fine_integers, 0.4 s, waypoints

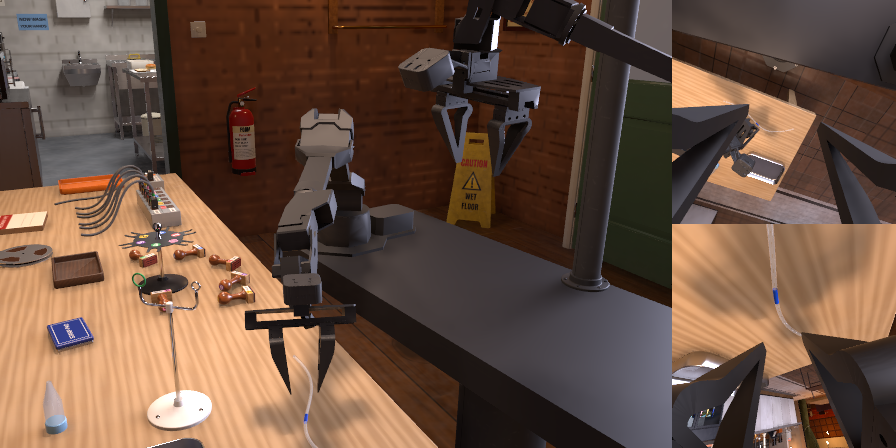R 462 48 65, 21 45 -87, -90 43 0, 35. L 251 128 362, -4 -6 -100, 1 100 -6, 66. Camera 805 669 528, -51 -80 -31, -84 54 0
46184,4790,6546,-14229,22625,3858,3503,25100,12780,36190,-214,-30989,976,6600

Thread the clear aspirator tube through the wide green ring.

46491,5323,4861,-14562,22123,4007,3509,25093,12782,36198,-215,-30988,975,6600
